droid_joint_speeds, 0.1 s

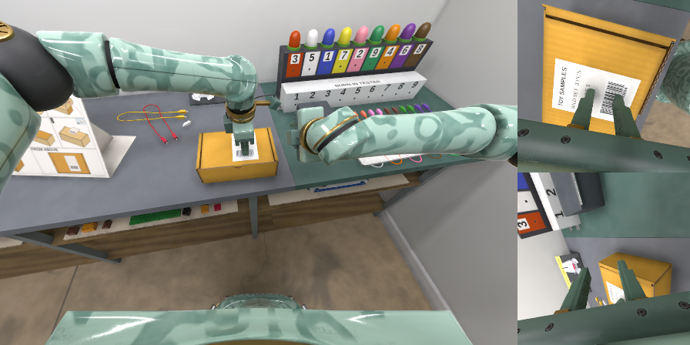R joints 97 38 -94 128 62 -97 26, 538 -98 143, 75 12 -65, -64 -11 -76, 40. L joints 112 13 -110 85 122 -86 12, 547 41 86, 8 1 -100, -99 -13 -8, 27. Torso joints 247. Base. Head 0 54. Camera 178 0 471, 58 0 -81, 0 -100 0

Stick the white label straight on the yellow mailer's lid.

[0.00, 0.00, 0.00, 0.00, 0.00, 0.00, 0.00, 0.64, 0.00, 0.00, 0.00, 0.00, 0.00, 0.00, 0.00, 0.75, 0.000, 0.000, 0.000, 0.00, 0.00, 0.00]
